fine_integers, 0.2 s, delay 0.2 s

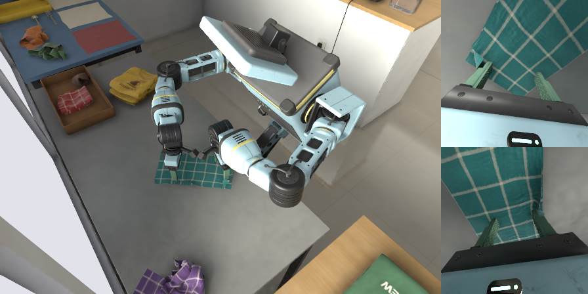R 558 -40 14, 2 1 -100, 65 76 2, 71. L 407 56 15, 0 2 -100, -24 -97 -2, 89. Base. Camera 809 620 954, -37 -53 -76, -82 58 0
55799,-4004,1425,10822,29339,195,7086,40651,5648,1462,-30969,3812,44,8914,0,0,0

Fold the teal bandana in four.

56244,-3577,1308,10831,29334,190,8189,40943,6723,1403,-30833,3788,65,10913,0,-13,0
